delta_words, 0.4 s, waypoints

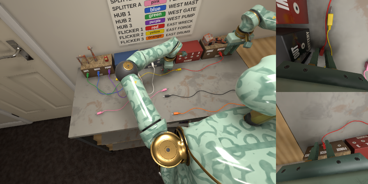R 465 586 584, -1 100 7, -99 0 -13, 22. L 109 675 561, -9 99 15, -8 14 -99, 21. Base. Camera 692, -8 86 51, 100 9 0

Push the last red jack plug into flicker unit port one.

R right 0 L down 1 away 1 B500500500
